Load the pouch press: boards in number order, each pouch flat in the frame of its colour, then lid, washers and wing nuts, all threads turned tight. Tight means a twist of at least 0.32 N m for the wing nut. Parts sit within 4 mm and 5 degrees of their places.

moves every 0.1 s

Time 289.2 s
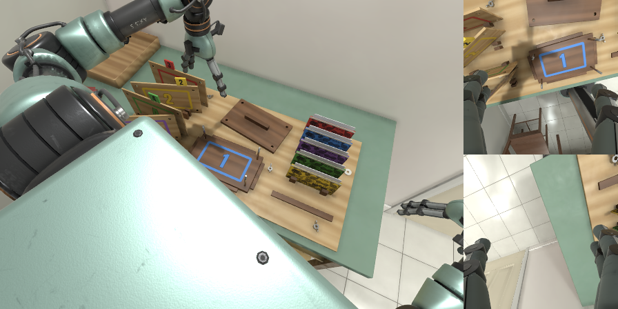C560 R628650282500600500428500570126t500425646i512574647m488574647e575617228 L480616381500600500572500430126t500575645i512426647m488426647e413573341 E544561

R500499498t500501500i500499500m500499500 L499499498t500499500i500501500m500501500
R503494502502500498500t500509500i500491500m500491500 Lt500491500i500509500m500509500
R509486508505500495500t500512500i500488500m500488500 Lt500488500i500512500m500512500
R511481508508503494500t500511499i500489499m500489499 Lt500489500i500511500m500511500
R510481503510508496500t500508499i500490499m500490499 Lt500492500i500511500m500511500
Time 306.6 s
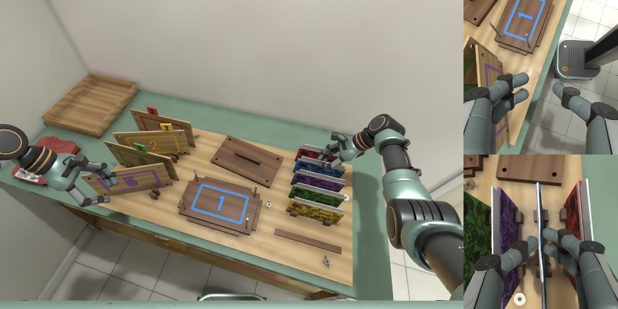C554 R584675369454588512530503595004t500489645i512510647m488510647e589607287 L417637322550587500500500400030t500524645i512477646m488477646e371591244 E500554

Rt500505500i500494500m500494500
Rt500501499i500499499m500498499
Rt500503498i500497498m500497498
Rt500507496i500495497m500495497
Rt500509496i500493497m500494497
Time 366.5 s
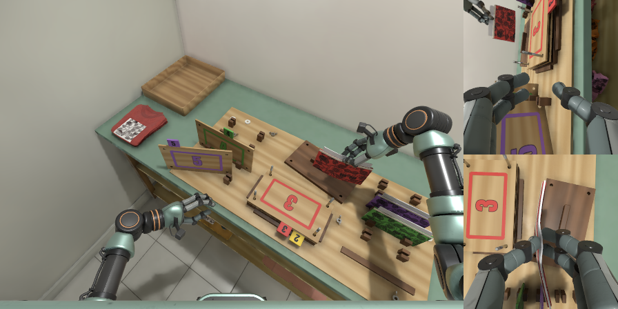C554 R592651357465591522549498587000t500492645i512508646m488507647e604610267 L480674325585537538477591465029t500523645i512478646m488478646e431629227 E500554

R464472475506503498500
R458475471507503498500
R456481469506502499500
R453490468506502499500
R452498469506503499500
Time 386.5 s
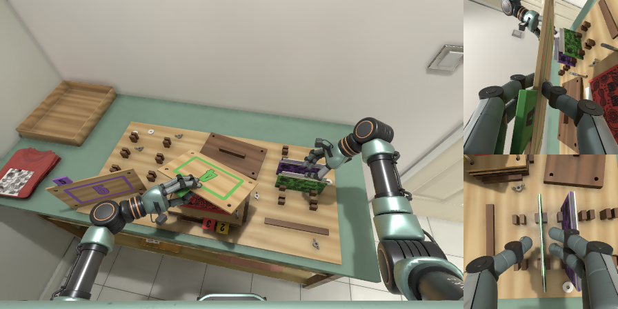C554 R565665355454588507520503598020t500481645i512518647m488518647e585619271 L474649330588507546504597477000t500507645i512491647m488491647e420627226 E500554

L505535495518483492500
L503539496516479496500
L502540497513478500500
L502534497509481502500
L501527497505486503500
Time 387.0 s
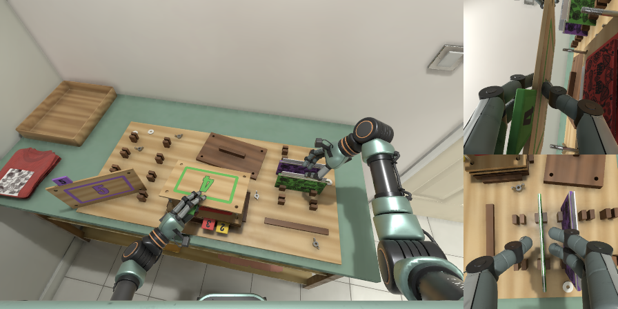C554 R565665355454588507520503598020t500481645i512518647m488518647e585619272 L475668330567490573512599503000t500507644i512491647m488491647e435629222 E500554

L500513499502493502500
Lt500473483i500526485
hold
hold
L500502499503501500500
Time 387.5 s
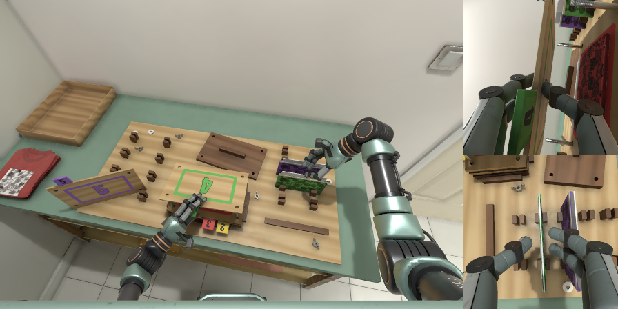C554 R565665355454588507520503598020t500481645i512518647m488518647e585619272 L475671330565490576510599504000t500507645i512491647m488491647e438629222 E500554

L500505499505501500500
L499506499
L499506499
L500506499
L500505499500500500500
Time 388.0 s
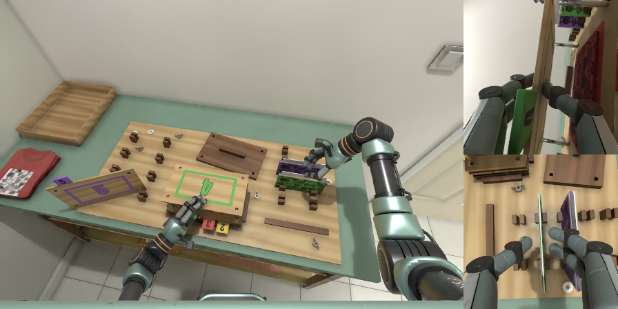C554 R565665355454588507520503598020t500481645i512518647m488518647e585619271 L475675330565488575510599507000t500507645i512491647m488491647e437629226 E500554

L500503499
hold
L500499499500500500500
hold
R499500499 L500500499499500500500
R499505499 L499503499495500502500
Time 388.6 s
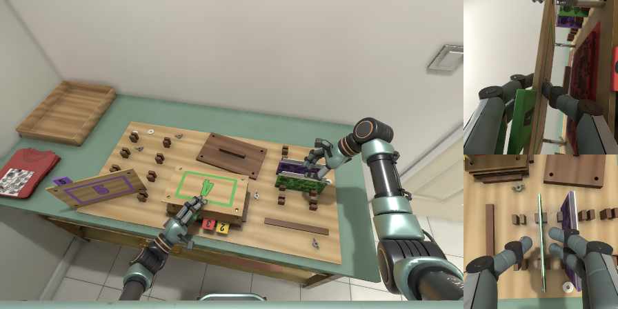C554 R565665355454588507520503598020t500481645i512518647m488518647e585619272 L475676330565489575510599506000t500507645i512491647m488491647e438630226 E500554

R499511499500499500500t500503500i500497500m500497500 L499507499491500504500
R499515498t500502499i500497499m500498499 L500509499488501505500
R498516499t500502500i500497500m500498500 L500509498486501505500
R499516499t500501500i500498500m500498500 L499508498485500505500
R499512498t500504499i500496499m500496499 L499506498484500505500
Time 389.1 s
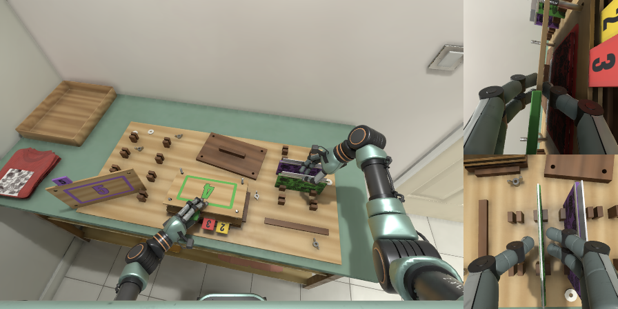C554 R565674355453588506519503598014t500483645i512515647m488515646e583619272 L475681330566513574501598482000t500508645i512492646m488491647e437628221 E500554

R500506498500500500500t500504501i500495500m500496500 L499504498484501506500
Rt500503501m500496500 L499503498484501506500
R500499499t500503501i500496501m500497501 L499503499486501505500
Rt500505500i500495500m500496500 L499503498489500504500
Rt500505500i500495500m500495500 L499501498493500503500i500523487
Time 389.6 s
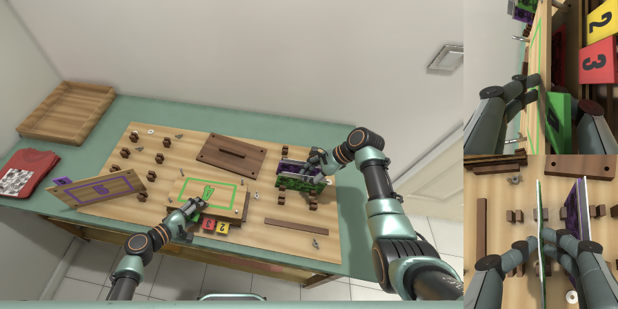C554 R565675354453588506519503598002t500489646i512508647m488509647e582619272 L475683330564536568492591460000t500509646i512494646m488492646e437628218 E500554

Rt500505500i500495500m500495500 L500500498497500501500
Rt500501500i500499500m500499500
Rt500504498i500497498m500498499
Rt500507496i500494497m500496497
Rt500509496i500493497m500494497
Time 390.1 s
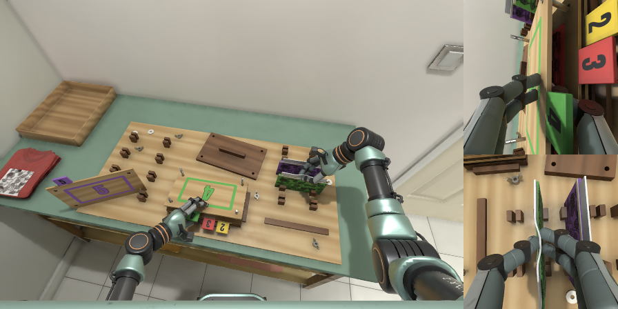C554 R565675354453588506519503598000t500491645i512507647m488508646e582619272 L475683330564537568492591459000t500509646i512494645m488492646e437628218 E500554

Rt500508496
Ri500493497m500493497 Lt500470481i500522488
R499496499 Lt500476487i500517492m500520490
R500486499 Lt500492496i500506497m500507497
R500473499 Lt500501500i500499500m500499500
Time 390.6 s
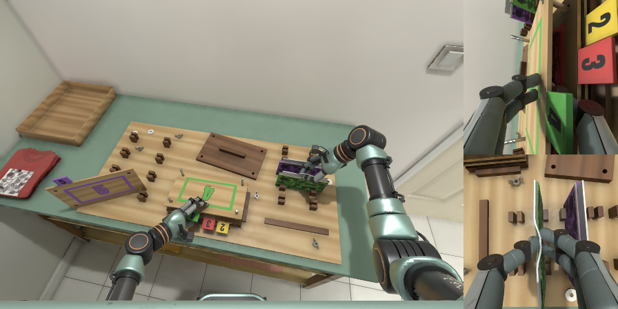C554 R565672354453588506519503598000t500491645i512506647m488508646e583619272 L475683330564537568492591459002t500511646i512493646m488491646e437628218 E500554

R500460499 L499498498t500502500i500498500m500498500
R499453499 Lt500502499i500497500m500497500
R499459499 Lt500503499i500496500m500496500
R499470499 L500497498t500504499i500495500
R499484499 L499498495i500495500
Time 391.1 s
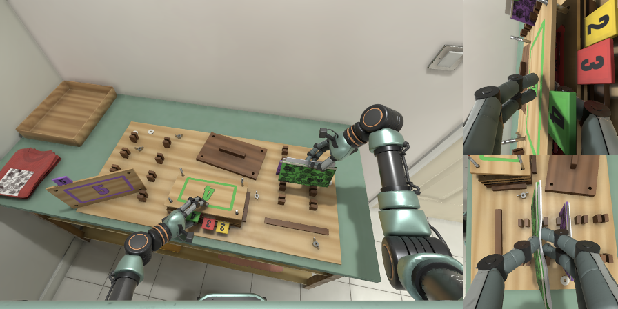C554 R565653355454588506519503598000t500491645i512506647m488508646e587617273 L475683330564537567492591458013t500517646i512488646m488486646e437628218 E500554

R500494499 L498499491i500496501
L497500488t500500499m500499500
R500499499 L498500488t500499499
L498501488
L497502488t500498499
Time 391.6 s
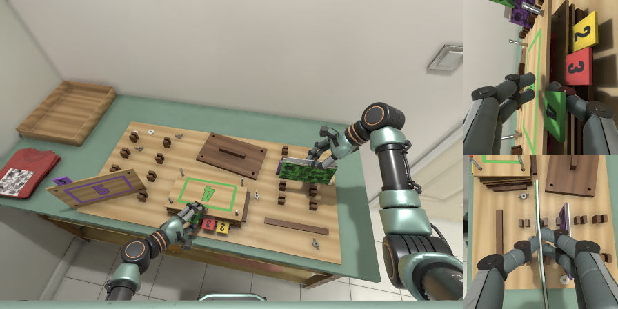C554 R565653355453588506519503598000t500491645i512506647m488508646e587617273 L474684324564537567492590458016t500518645i512485647m488485647e436626214 E500554

L497502488
L497500487t500498500
L496498482t500498500
L495495478
L495492474t500498500
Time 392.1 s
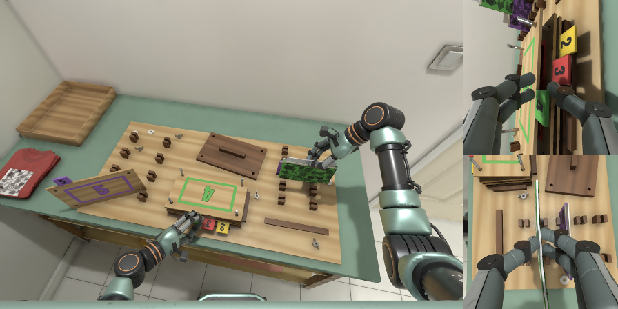C554 R565653355453588506519503598000t500491645i512506647m488508646e587617273 L472683315564537567492590458014t500516645i512485647m488485647e434624207 E500554

L495489471t500504500i500495500m500495500
L496484481t500507500i500493500m500493500
L498481492
L500487499
L500495500
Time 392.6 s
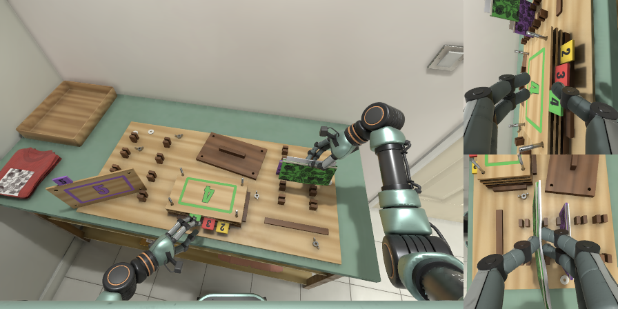C554 R565653355453588506519503598000t500491645i512506647m488508646e587617274 L471676309564537567492590458027t500523645i512479647m488479647e432619199 E500554

hold
hold
hold
hold
L500500498
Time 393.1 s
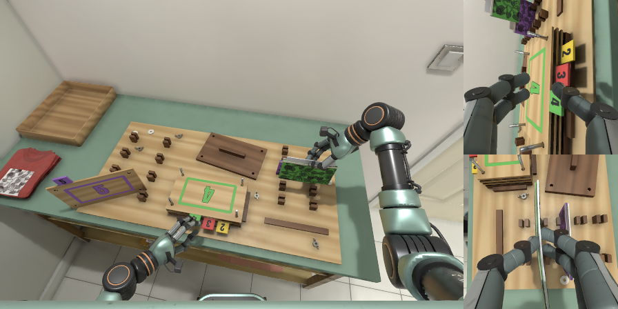C554 R565653355453588506519503598000t500491645i512506647m488508646e587617274 L471676309564537567492591458028t500523645i512478647m488478647e432619199 E500554

hold
L499500499
hold
hold
hold
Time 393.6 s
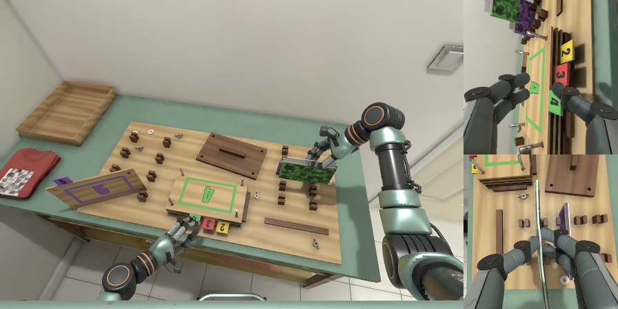C554 R565653355453588506519503598000t500491645i512506647m488508646e587617274 L471676309564537567492591458028t500523645i512478647m488478647e432619199 E500554

B500503499
B502511498
B504524495
B507537492
L494501500 B509547490
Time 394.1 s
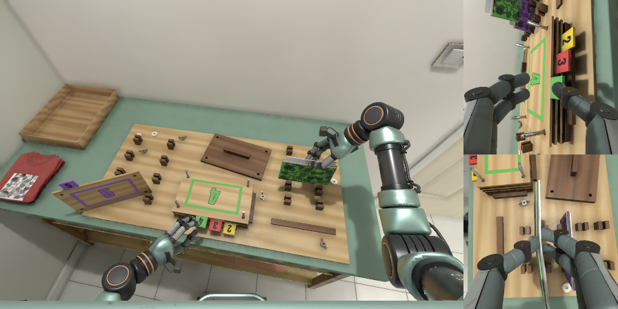C554 R563653355453588506519503598000t500491645i512506647m488508646e586617274 L469676309564537568492591458028t500523645i512478647m488478647e431619198 E500554

B510555489
B511563487
B512565486
B513564487
B512561487
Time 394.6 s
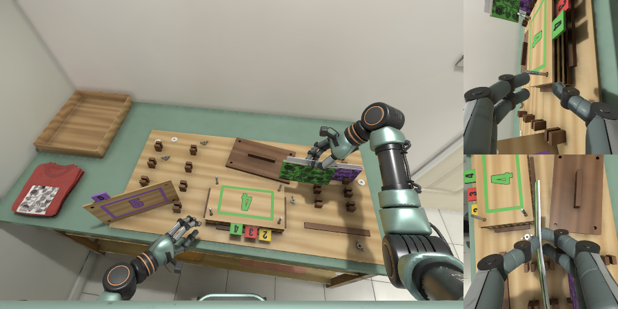C554 R565652355453588506519503598000t500491645i512506647m488508646e591617274 L471677309564537567492591458028t500523645i512478647m488478647e436619198 E500554

B510557488
B509550489
B508542491
B506530494
B503517497
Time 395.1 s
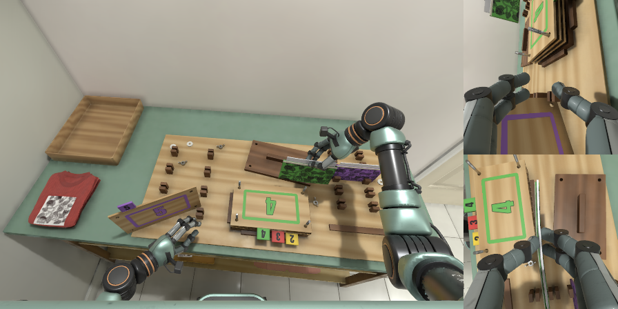C554 R566652355454588506519503598000t500491645i512506647m488508646e590617273 L472677309564537567492591458028t500523645i512478647m488478647e435619198 E500554

hold
hold
hold
hold
hold
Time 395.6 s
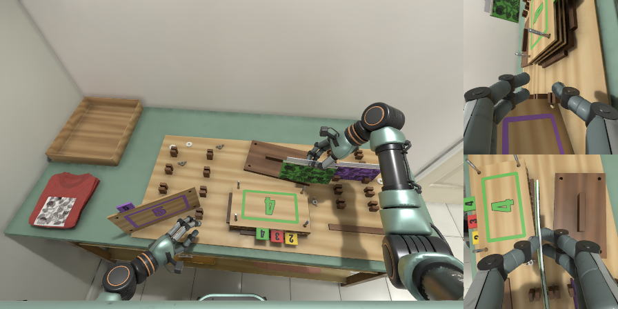C554 R564653355453588506519503598000t500491645i512506647m488508646e586617274 L470676309564537567492591458028t500523645i512478647m488478647e431619199 E500554

hold
hold
hold
hold
hold
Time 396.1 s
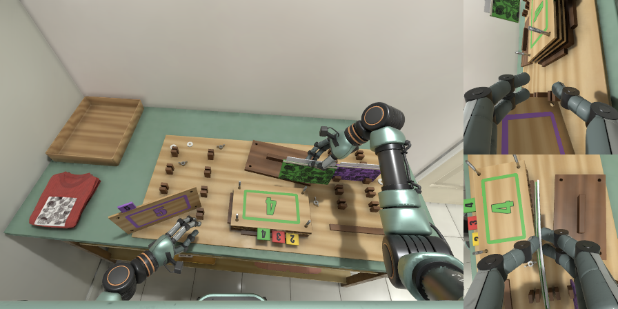C554 R565653355453588506519503598000t500491645i512506647m488508646e587617274 L471676309564537567492591458028t500523645i512478647m488478647e431619199 E500554

R494490493502500500500 L499492500495498500500
R487479486504499499500 L497485502490495499500
R479471476506498499500 L496479504487493499500
R474470468507498499500 L496478504486493500500
R469476462508498499500 L496477504485493500500
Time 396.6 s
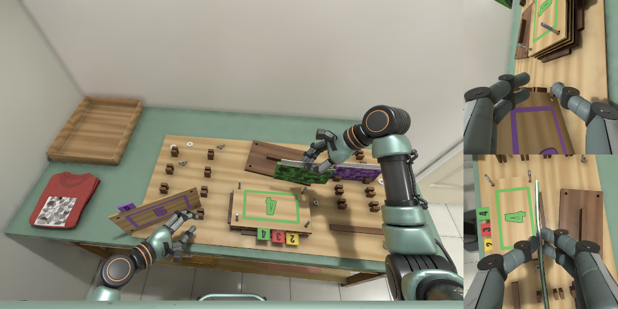C554 R556641345455588514517494598000t500491645i512506647m488508646e587621266 L469668311558550565497581441028t500523645i512478647m488478647e432618197 E500554

R464484460509498499500 L495477505483492499500
R462499459509498499500 L493475507482490499500
R464511460508498499500 L492474509480490499500
R467523463508498499500t500507497i500492496 L490471512478489499500
R472531468507498499500 L487469514475488499500
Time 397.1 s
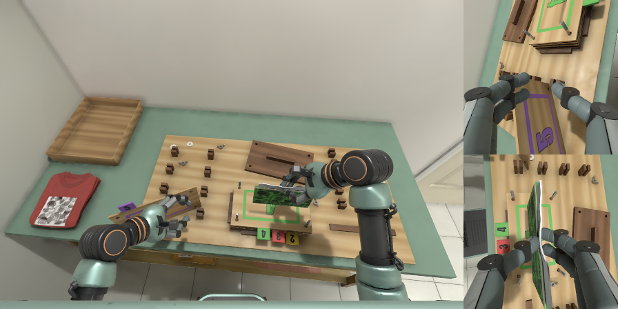C554 R537646325456586526513478597000t500491645i512506646m488508646e570630242 L465655316548570552511555417028t500523645i512478647m488478647e432622204 E500554

R481535476501498500500 L483469519472486499500
R491534488495499501500 L479472524470485499500
R498531506489499501500 L478480527471485500500
R502528519485500502500 L478487527473487500500
R504521528484500502500 L483493521479490499500
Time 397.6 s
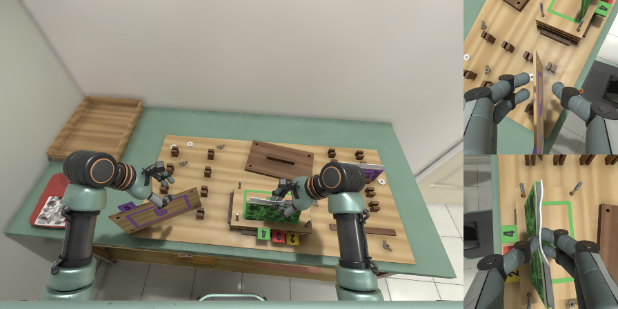C554 R534662325454588512512493599000t500491645i512506646m488508646e561631238 L454645328540589523533509406028t500523645i512478647m488478647e423629241 E500554

R504516530485500502500 L488495514486493500500
R503515528487500502500 L494497505493496500500
R504518525488500501500 L498498499
R503523524488500501500 L500499497500500500500
R503525523487500501500
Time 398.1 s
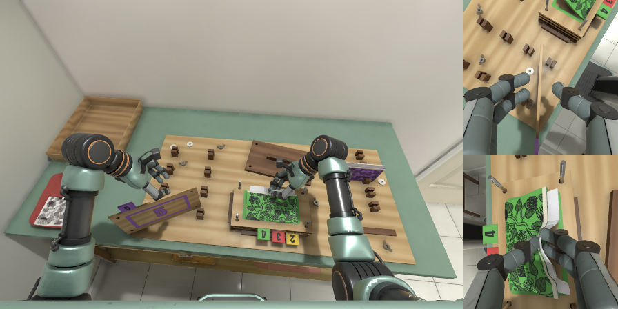C554 R536673339451587490512518598000t500491645i512506646m488508646e563627263 L452644330539591516538500408028t500523645i512478647m488478647e420627250 E500554

R502524519487500501500
R502520514489501501500
R501511506494501501500
R501503500498500500500
hold
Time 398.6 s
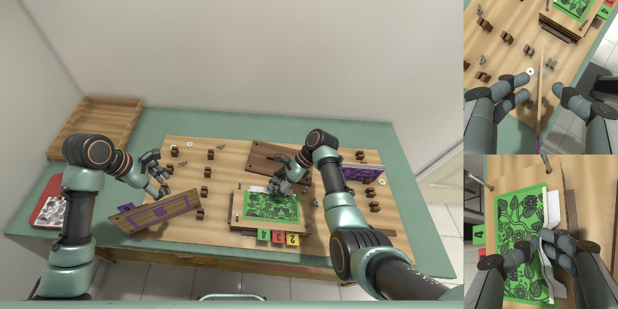C554 R536680344450584478511531594000t500491645i512506646m488508646e563620277 L452644330539591516538500408028t500523645i512478647m488478647e420627250 E500554

hold
hold
hold
R500500500 L500500500
L501500500
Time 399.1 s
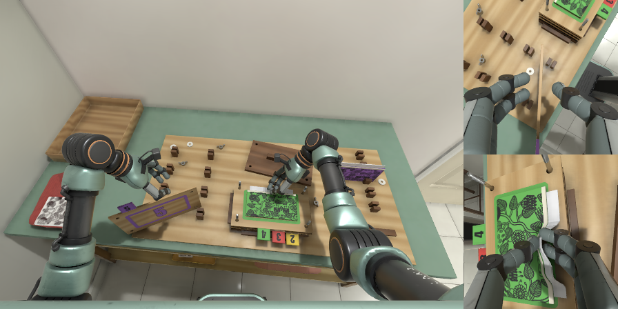C554 R536680344450584478512531594000t500491645i512506646m488507646e563620277 L452644330539591516538500408028t500523645i512478647m488478647e420627250 E500554

hold
hold
hold
R500500498
R500500497500499500500
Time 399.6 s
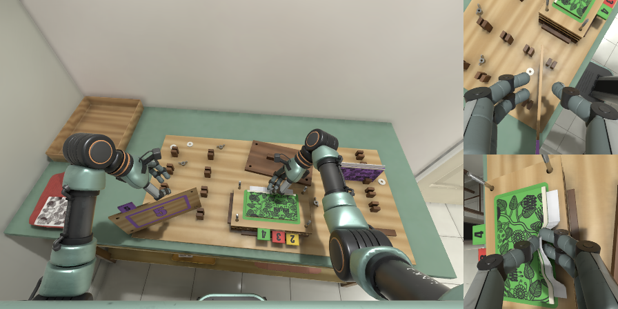C554 R536680344450584478511531594000t500491645i512506646m488507646e563620277 L452644330539591516538500408028t500523645i512478647m488478647e421627250 E500554

hold
hold
R500500498
hold
Rt500506498i500495498m500496499 L499499499
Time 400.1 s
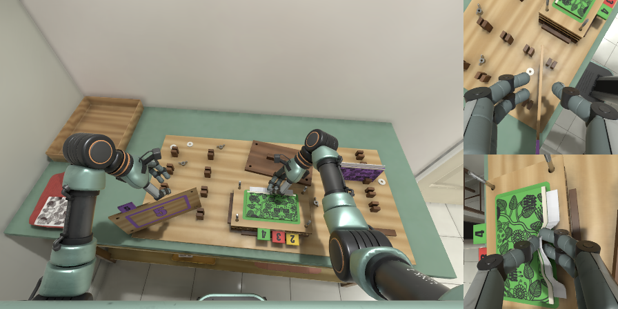C554 R536680343450584478511531594000t500491645i512506646m488507646e563621277 L452644330539591516538500408028t500523645i512478647m488478647e421627250 E500554

Rt500502499i500498499m500499499 L493499496
Rt500499500i500501500m500501500 L486499493
R499499498t500498500i500502500m500502500 L479499489
Rt500496500i500503500m500503500 L475499488
Rt500495500i500504500m500504500 L478499490499500499500
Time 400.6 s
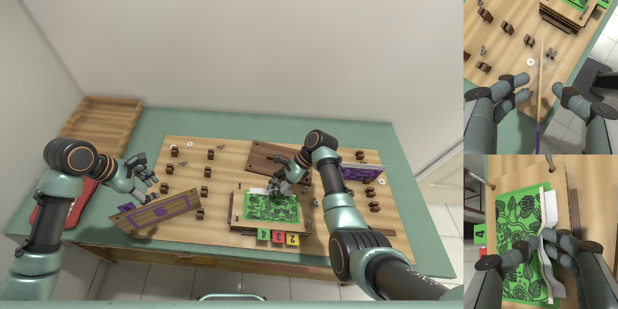C554 R536680343450584478511531594004t500488645i512509647m488510646e563621277 L443644326539591516538500407028t500523645i512478647m488478647e406622246 E500554

R501498501t500494500i500506500m500505500 L483499492
R502496507501500500500t500497500 L492499495
R503492512
R502484510504500500500
R501475505508500499500
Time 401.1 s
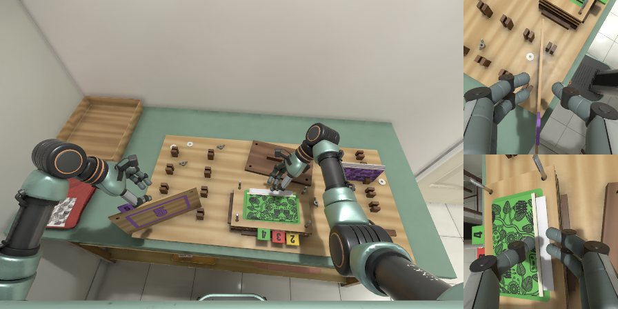C554 R536676347450585481511527596013t500484645i512515647m488514646e563619279 L440644325539591515538499407028t500523645i512478647m488478647e397618243 E500554

R500475499509500499500
R500480498507500499500
R500489498503500500500
hold
hold
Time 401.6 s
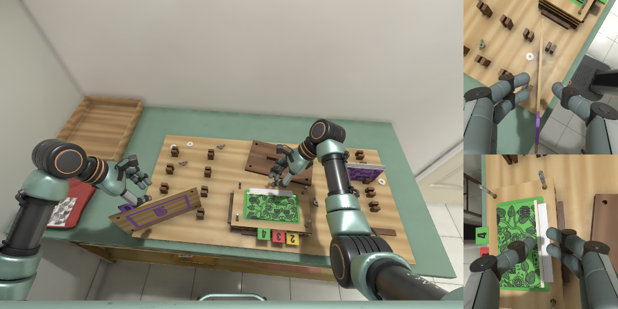C554 R537669347451587488511519597013t500484645i512515647m488514646e564622275 L440644325539591515538499407028t500523645i512478647m488478647e397618244 E500554

hold
hold
R501499498501500500500
L500498497
L500498497
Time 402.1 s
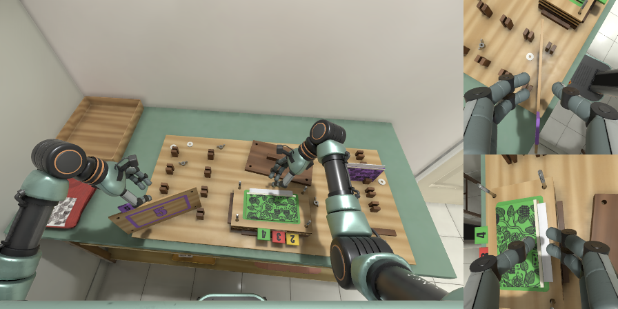C554 R537669347451587489511519598013t500484645i512515647m488514646e564622274 L440644325539591516538499408028t500523645i512478647m488478647e397618243 E500554

hold
hold
Rt500503500i500496500m500497500 L506494508501499500500
Rt500504500i500495500m500496500 L511488516502498500500
Rt500500501i500499500m500501500 L513486520502498500500
